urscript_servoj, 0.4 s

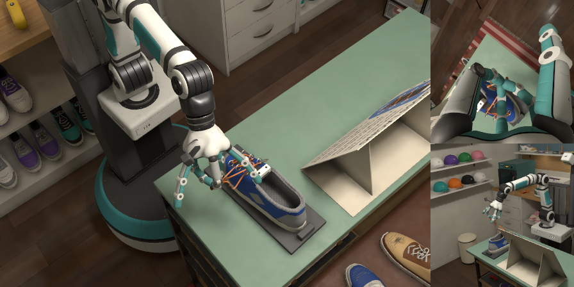R joints 8 3 91 -13 56 -163, 637 -130 202, 46 -25 -85, -81 29 -52, 2, tips 0 -7 132, 94 -30 143, 5 5 131, -8 9 135, -93 -30 143. Torso joints 454. Base. Camera 1087 -420 1114, -48 33 -81, 66 75 -8
servoj([0.1440, 0.0597, 1.5905, -0.2238, 0.9838, -2.8392])
rq_move(252)
set_thumb([0.000, -0.007, 0.132])
set_index([0.094, -0.030, 0.143])
set_middle([0.005, 0.005, 0.131])
set_ring([-0.008, 0.009, 0.135])
set_little([-0.093, -0.030, 0.143])
set_torso([0.454])
set_base([0.000, 0.000, 0.0000])

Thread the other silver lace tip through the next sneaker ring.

servoj([0.1194, 0.1274, 1.4939, -0.2079, 1.0142, -2.9050])
rq_move(255)
set_thumb([0.000, -0.005, 0.130])
set_index([0.093, -0.030, 0.143])
set_middle([0.004, 0.005, 0.130])
set_ring([-0.003, 0.004, 0.131])
